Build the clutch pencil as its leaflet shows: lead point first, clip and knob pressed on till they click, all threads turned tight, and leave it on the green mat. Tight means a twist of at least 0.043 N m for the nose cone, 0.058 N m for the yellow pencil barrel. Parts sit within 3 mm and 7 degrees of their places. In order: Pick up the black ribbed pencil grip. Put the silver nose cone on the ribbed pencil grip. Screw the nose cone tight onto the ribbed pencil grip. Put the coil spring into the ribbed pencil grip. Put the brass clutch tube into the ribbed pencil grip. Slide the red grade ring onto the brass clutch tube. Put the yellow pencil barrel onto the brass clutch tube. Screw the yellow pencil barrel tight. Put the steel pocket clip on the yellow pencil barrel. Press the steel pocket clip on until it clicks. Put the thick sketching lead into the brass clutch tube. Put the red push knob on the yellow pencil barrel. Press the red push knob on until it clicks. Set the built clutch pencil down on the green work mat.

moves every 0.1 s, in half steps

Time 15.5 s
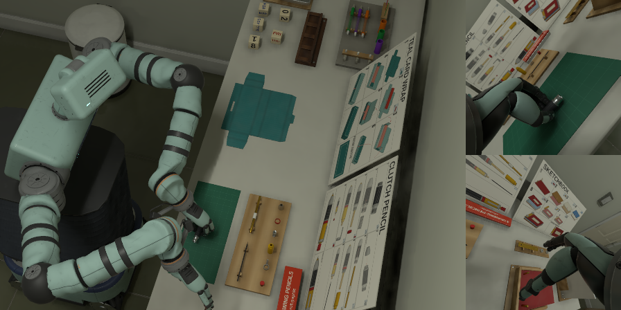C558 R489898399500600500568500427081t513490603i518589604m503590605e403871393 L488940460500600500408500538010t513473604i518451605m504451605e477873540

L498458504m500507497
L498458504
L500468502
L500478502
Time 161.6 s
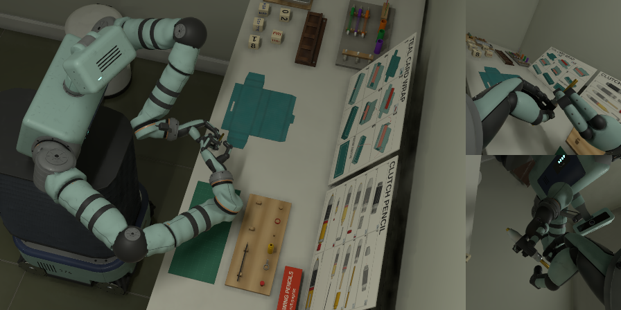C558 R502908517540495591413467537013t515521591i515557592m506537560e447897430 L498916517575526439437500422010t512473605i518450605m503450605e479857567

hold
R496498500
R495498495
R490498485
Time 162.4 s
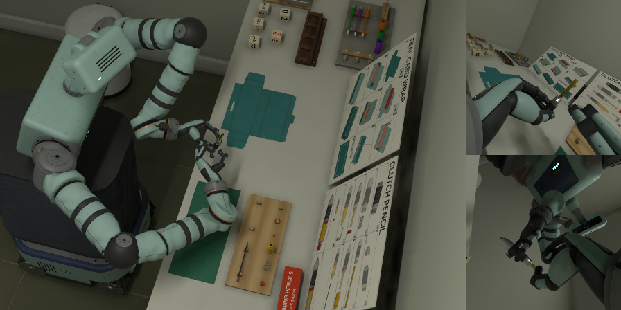C558 R498908509540495591413467537013t514521590i514558592m506537562e441897425 L498916517575526439437500422010t512473605i518450605m503450605e479857567

R490498483
R493498491
hold
hold
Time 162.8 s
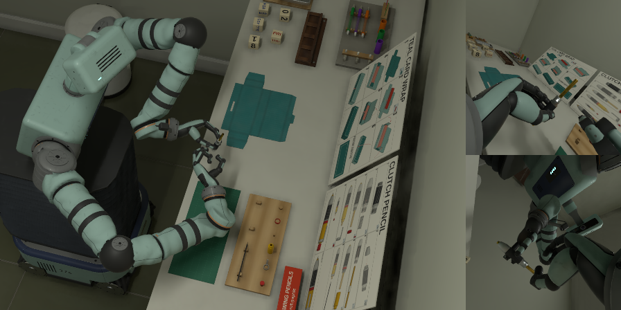C558 R497908505540495591413467537013t514521590i514558592m506537562e439896423 L498916517575526439437500422010t512473605i518450605m503450605e479857567

hold
R502496500493498493500t500499500i500501500
R504498496486496484500
R511500493473494473500
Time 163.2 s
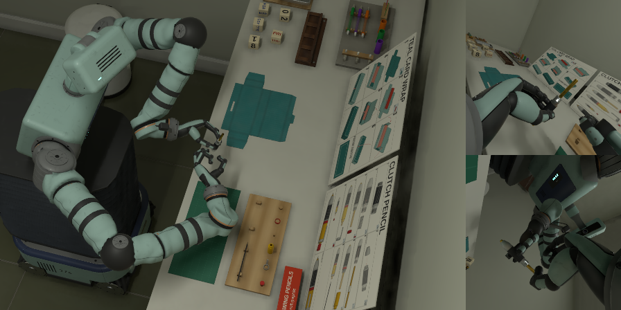C558 R498909505538499592410477537015t514521590i514559592m506537562e440895423 L498916517575526439437500422010t512473605i518450605m503450605e479857567

R518500488463492459500t500499500e520460518
R522500484454488448500
R524502485446488443500
R524500483444488443500
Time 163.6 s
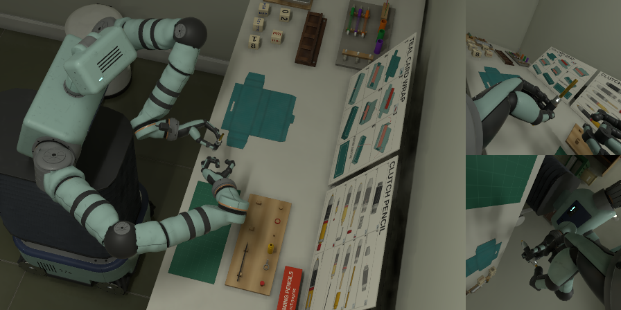C558 R503910501534515593407520530015t514520590i514559592m506537562e443885427 L498916517575526439437500422010t512473605i518450605m503450605e479857568

R522500482446488443500
R522502482446486443500e507446523
R524504483446482445500
R528502481446474449500
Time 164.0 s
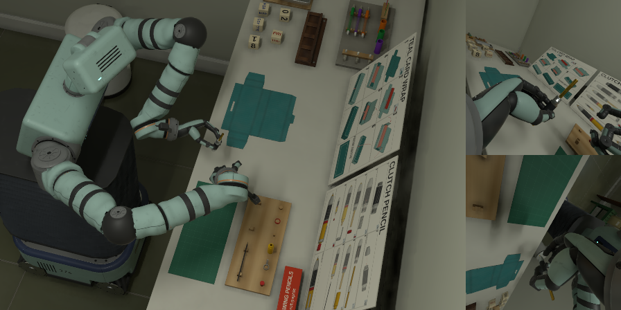C558 R509912496534539586427569497015t514520590i514559592m506537562e443874431 L498916517575526440437500422010t512473605i518450605m503450605e478857567

R531504479445468453500
R533506478445464455500
R533506480445460457500
R533506480444458459500
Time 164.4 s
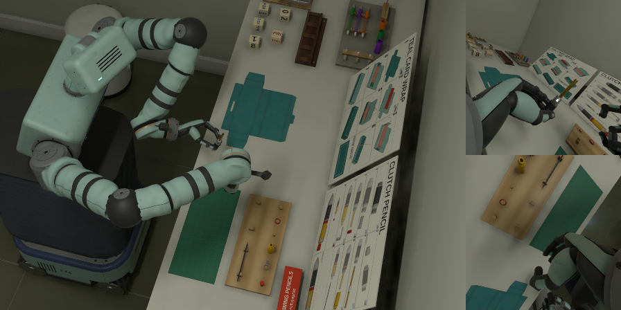C558 R517915490528561574461577450015t514520590i514559592m506537562e446866438 L498916517575526440437500422010t512473605i518450605m503450605e479857567

R531506477446456461500
R531506477450450466500
R533508480451446470500e514482534
R535510478453442472500
